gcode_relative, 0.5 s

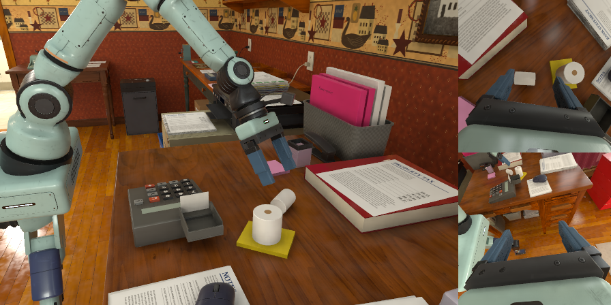R 361 -88 245, 1 82 -57, 100 -2 -1, 94. L 188 648 102, 44 31 -84, 58 -81 0, 80. Camera 760 379 411, -89 25 -39, 27 96 0

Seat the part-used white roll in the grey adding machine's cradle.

T2 G91 G1 X-5.6 Y10.8 Z-20.0 A-0.2 B0.0 C3.4 S80.0
